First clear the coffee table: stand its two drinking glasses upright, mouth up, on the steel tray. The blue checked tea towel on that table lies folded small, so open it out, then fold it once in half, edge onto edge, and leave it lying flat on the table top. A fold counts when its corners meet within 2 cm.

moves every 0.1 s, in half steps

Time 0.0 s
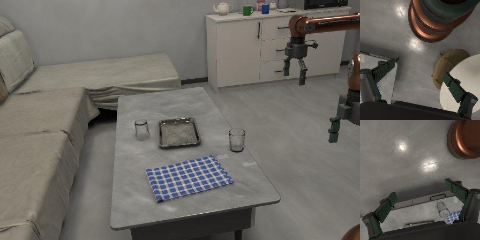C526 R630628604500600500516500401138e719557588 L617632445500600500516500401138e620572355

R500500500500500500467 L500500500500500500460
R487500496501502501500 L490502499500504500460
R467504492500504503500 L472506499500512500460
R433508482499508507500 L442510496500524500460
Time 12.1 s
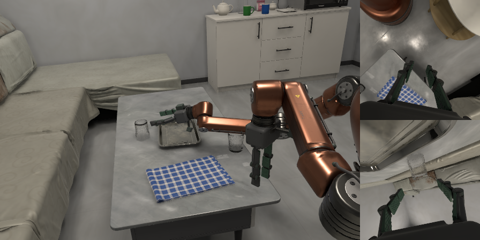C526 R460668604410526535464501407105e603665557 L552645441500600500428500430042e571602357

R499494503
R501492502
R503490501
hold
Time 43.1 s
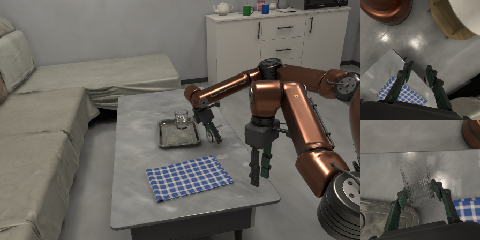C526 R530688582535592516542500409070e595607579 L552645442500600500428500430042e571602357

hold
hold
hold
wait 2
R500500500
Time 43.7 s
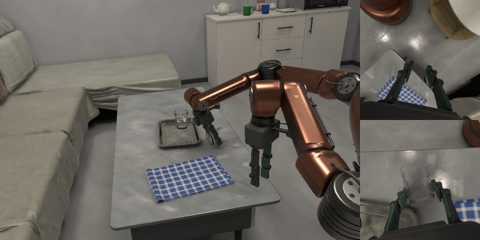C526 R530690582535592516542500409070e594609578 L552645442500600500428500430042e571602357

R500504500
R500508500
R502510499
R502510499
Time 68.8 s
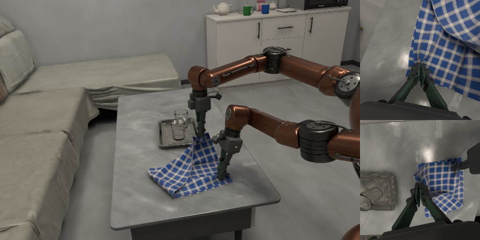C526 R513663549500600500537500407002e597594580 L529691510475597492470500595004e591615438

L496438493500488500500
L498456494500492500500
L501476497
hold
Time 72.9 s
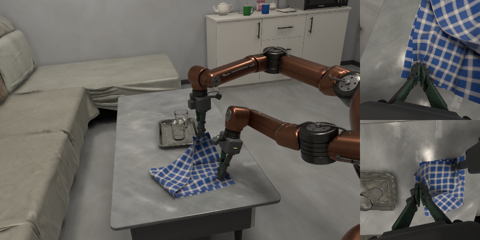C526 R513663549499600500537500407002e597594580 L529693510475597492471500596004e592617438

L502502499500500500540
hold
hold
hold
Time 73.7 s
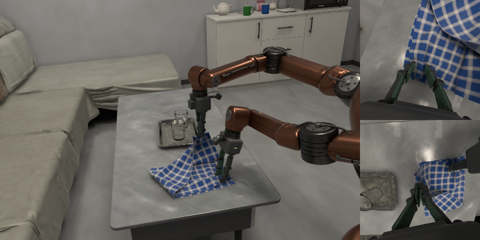C526 R513663549499600500537500407002e597594580 L530693510475597492471500596042e591617438

hold
L502502499500500500516
L501502497
L502502496
L501502494
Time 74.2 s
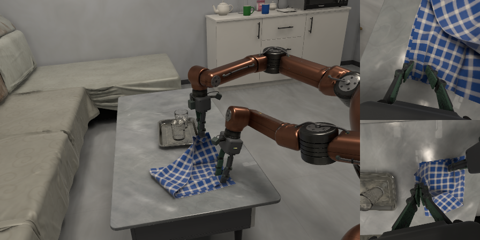C526 R513663549499600500537500407002e597594580 L530693510475597492471500596054e591617438

hold
hold
L501500497
hold
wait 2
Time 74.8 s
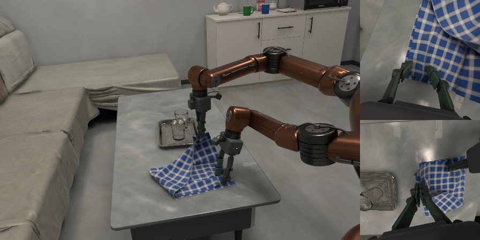C526 R513663549499600500537500407002e597594580 L530693509475597492471500596058e590617437

L502490499
L501480497
L501466497
L499458498
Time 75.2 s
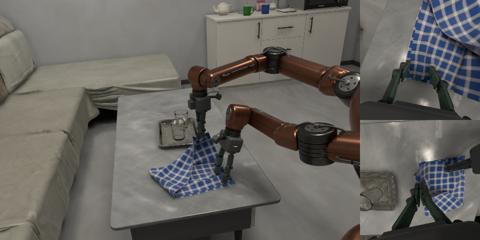C526 R513663549500600500537500407002e597594580 L530690509475597492471500596060e589616436

L500464500
L502474499
hold
hold
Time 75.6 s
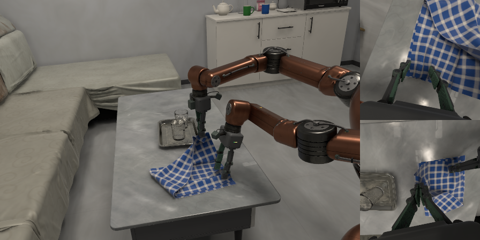C526 R513663549499600500537500407002e597594580 L530686509475597492471500596060e588614435

hold
hold
L486500497497502507500
L471500492495504515500
L449504488493506526500
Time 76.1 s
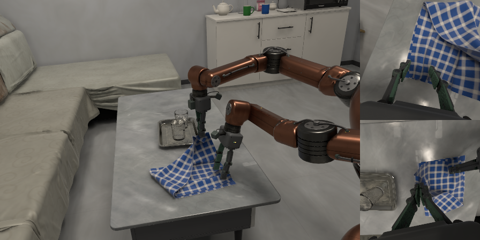C526 R513663549499600500537500407002e597594580 L529686509474596492471500596060e589614436

L437508484492508532500
L445518485492506529500
L465526490496504519500
L484522494498502511500
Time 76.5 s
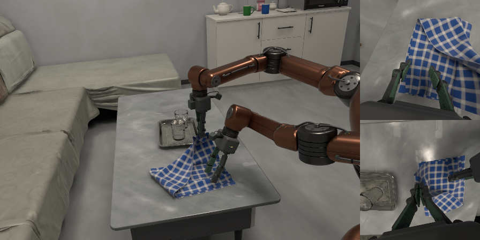C526 R513663549499600500537500407002e597594580 L519688506458590489475500597060e589616436

hold
hold
hold
L500500500
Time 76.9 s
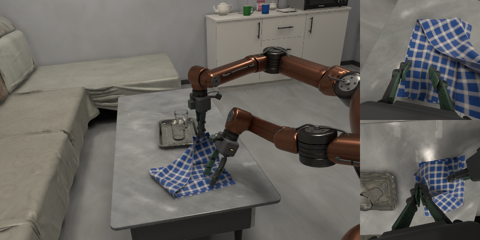C526 R513663549499600500537500407002e597594580 L518690506456589489475500597060e589618435

L500504500
L501508502
L502510499
L502512499
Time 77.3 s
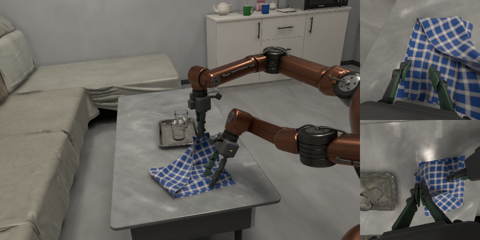C526 R513663549499600500537500407002e597594580 L518691506456589488475500597060e590618436

L502512499
L502512499
L502512499
L500498500
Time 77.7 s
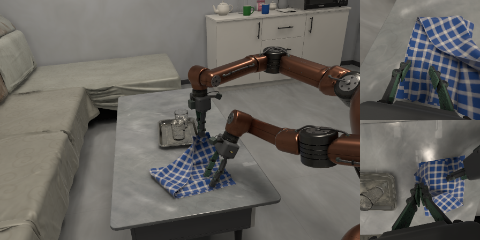C526 R513663549499600500537500407002e597594580 L518692506456589488475501597061e591619437

hold
hold
hold
hold
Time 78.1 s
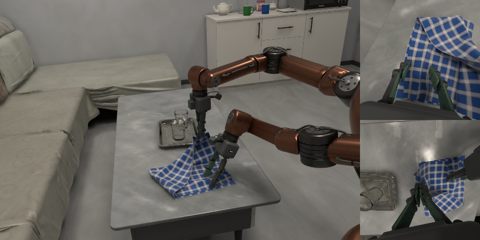C526 R513663549499600500537500407002e597594580 L518692506456589488475500597060e591619437

hold
L502500496
L505500492502504499500
L507500486502508499500
L513500475502512499500
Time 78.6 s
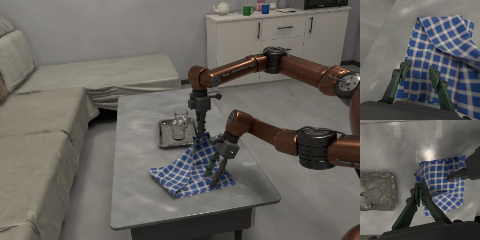C526 R513663549499600500537500407002e597594580 L519692506456589489477500597060e588619434

L517500468501516502500
L522500460500518500500
L524502456500520500500
L524502456500520500500
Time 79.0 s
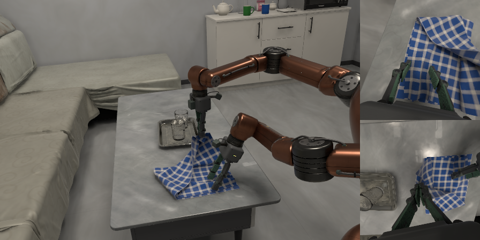C526 R513663549499600500537500407002e597594580 L522692500455589494486500599060e580619420

L520500461500518500500
L517500470501514497500
L511500481501510497500
hold
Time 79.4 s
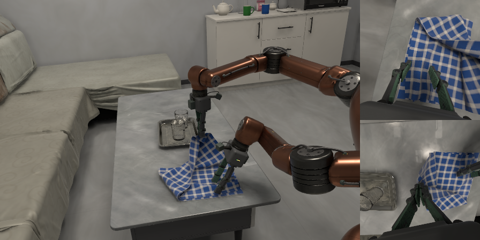C526 R513663549499600500537500407002e597594580 L524692495455589498495499600060e576619410

hold
L501502497
hold
hold
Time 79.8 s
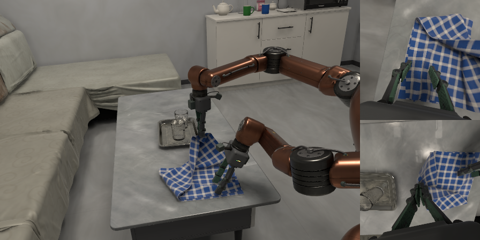C526 R513663549499600500537500407002e597594580 L525692494455589499496499600060e576619409

L503478501
L507458507499500498500
L524448534500500488500
L545454559500500478500
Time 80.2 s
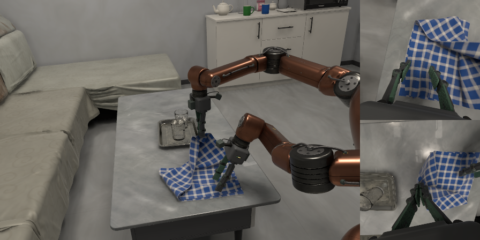C526 R513663549500600500537500407002e597594580 L526688495456590498496500600060e575617410

L554470570500500474500
L546482561500500478500
L531492537500500486500
hold
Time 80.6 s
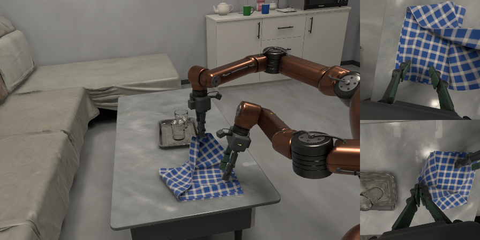C526 R513663549499600500537500407002e597594580 L533684506468595498496500600060e580614421

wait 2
L500498500
hold
L503500501501498497476
L511504502501496490500
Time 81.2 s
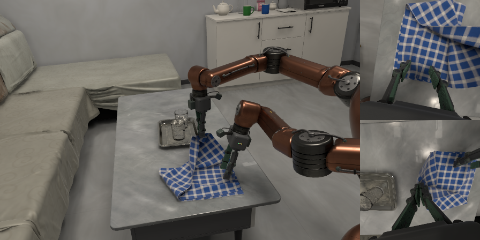C526 R513663549499600500537500407002e597594580 L534684506469595499496500600060e580614422

L519508504501494483500
L528514506502492477500
L528520506502492477500
L524528504501494480500
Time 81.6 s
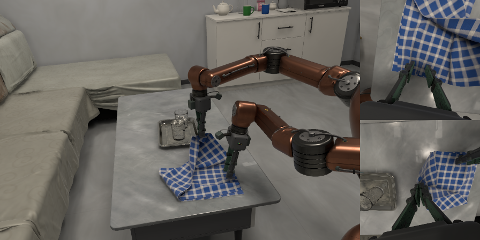C526 R513663549499600500537500407002e597594580 L537686507480598498492500600037e582615424

L516530502
L507528500
L504522500501500497500
hold
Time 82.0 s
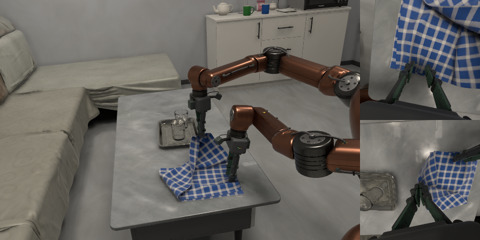C526 R513663549499600500537500407002e597594580 L539691508486599498491501600036e583618426

L500506500
L500500500
hold
hold
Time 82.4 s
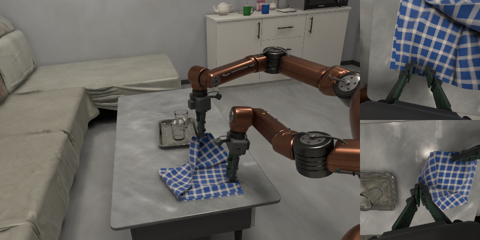C526 R513663549499600500537500407002e597594580 L539692508486599498491500600036e583618426

L500498500501500502490
L500498500500500500490
L502498499500500500490
L501498497500500500490
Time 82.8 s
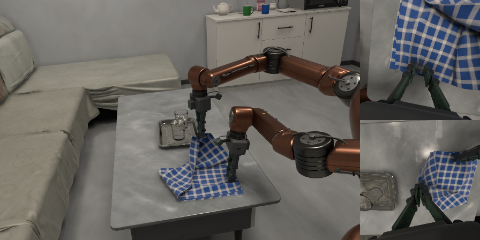C526 R513663549499600500537500407002e597594580 L539692508486599498491500600024e584618426

L502498499500500500490
L499498498500500500478
hold
L500498500
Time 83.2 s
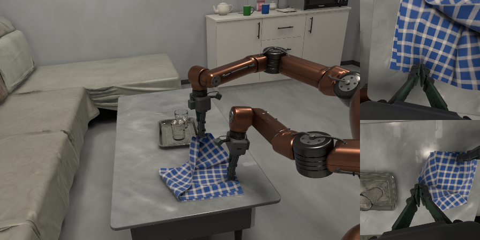C526 R513663549499600500537500407002e597594580 L539692508486599498491500600003e583618426

hold
hold
hold
hold
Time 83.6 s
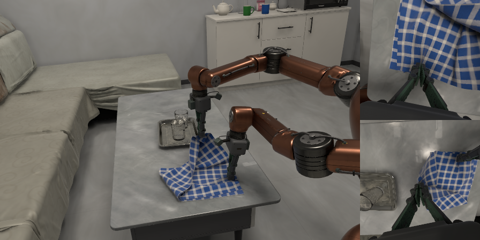C526 R513663549499600500537500407002e597594580 L539692508486599498491500600002e584618426

hold
hold
hold
L502498499
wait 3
R498496504 L500482507500500504500
R492492510 L499466517501502509500
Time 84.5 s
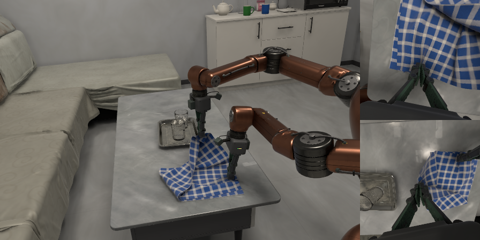C526 R513663549500600500537500407002e597594580 L539692508486599498491500600002e583618426

R483486521 L495458537499506517500
R475480531 L493468552498510523500
R468478539 L492488565499512527500
R465476542 L492506569499512532500
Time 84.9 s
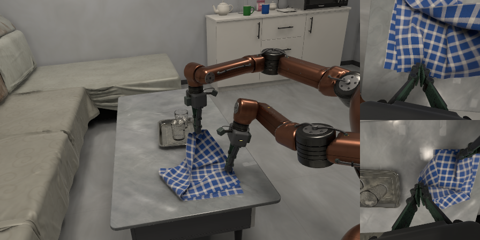C526 R508660555500600499537500407002e596595579 L538686516474596498496501600002e587615433

R467478538 L492518562500512529500
R475480531 L494522549502510525500
R484486520 L495518532501506516500
hold
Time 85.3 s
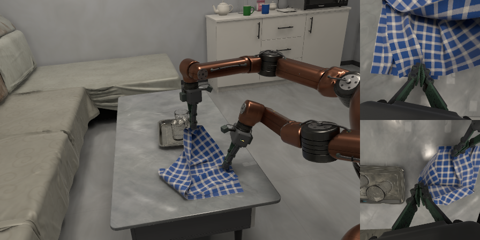C526 R504658560500600500537500407002e592597577 L537690524462592500501501600002e594617441

hold
L500498500501502502500
hold
hold
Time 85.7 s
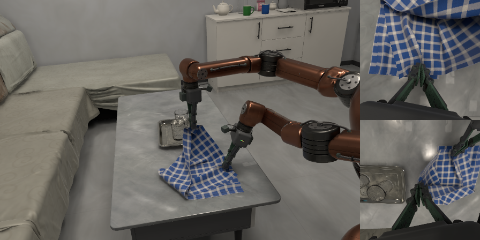C526 R504657560499600500537500407002e592597577 L537690525461592500501500600002e594618441

hold
hold
hold
hold
R500496500
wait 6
R508498497 L516496499500494493500e503490505
R515498497 L533496500500490486500
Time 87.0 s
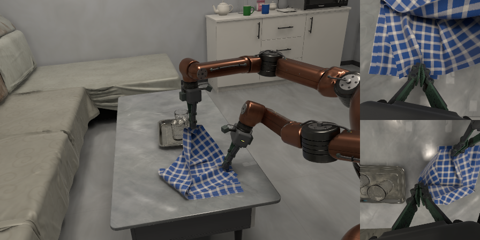C526 R504657560499600500537500407002e592596577 L537690525461592500501500600002e594617441

R524496496 L549498499500484478500
R527496497 L557502499501482476500
R526498495 L554510499501482476500e509488511
R521498496 L548514497501486480500e503482508
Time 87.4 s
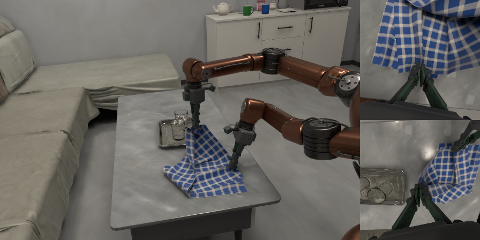C526 R508657560499600500537500407002e596594579 L545690525473596498492500600002e596616443

R515498497 L532512498500490486500e503482505
Le501490502
hold
hold
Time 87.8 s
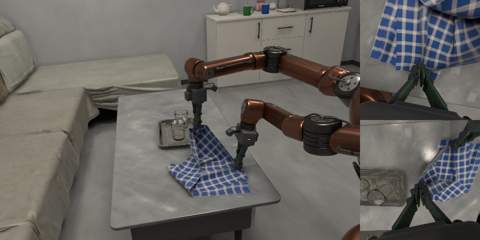C526 R509657559499600500537500407002e597593580 L549692524479598497487501599002e596614444

hold
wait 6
R502498499
L501498497
L501494497500496500500
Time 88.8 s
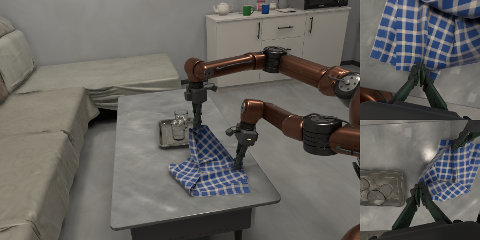C526 R509657559499600500537500407002e597593580 L549692524480598497487501599002e596614444

L502490492502494499500
L505490482501492497500
L506492472502490496500
L507498467501488494500
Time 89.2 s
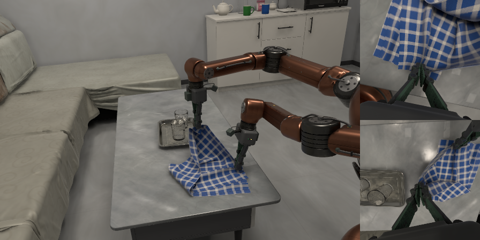C526 R509657559499600500537500407002e597593580 L550691523480598496484500599002e593613441

L507500470501488494500
hold
hold
hold
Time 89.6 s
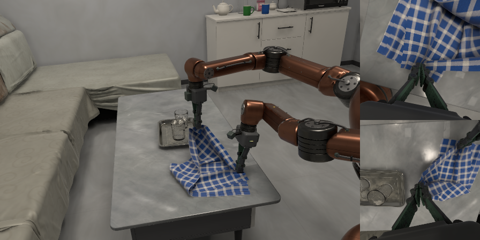C526 R509657559500600500537500407002e597593580 L550691519483598496479500598002e589614436

hold
hold
hold
L500502500500500500524
L500506500
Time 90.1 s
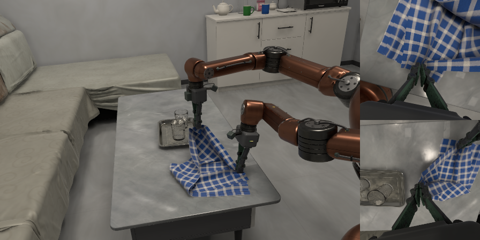C526 R509657559499600500537500407002e597593580 L550691519483598496479500598005e589614437

L500508504
L499506510
L499502513
L498500516
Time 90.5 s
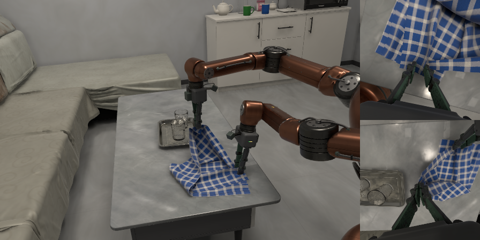C526 R509657559499600500537500407002e597593580 L550692520483599496478501598026e591614439

hold
hold
hold
hold
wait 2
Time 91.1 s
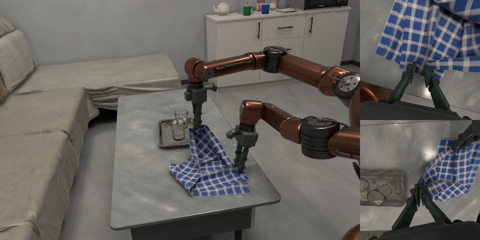C526 R509657559499600500537500407002e597593580 L550692521483598496479501598026e593614441

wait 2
R502506489 L500488500
R504514476 L502476499
R506522465 L501462494
R507526460 L500456486501500497500
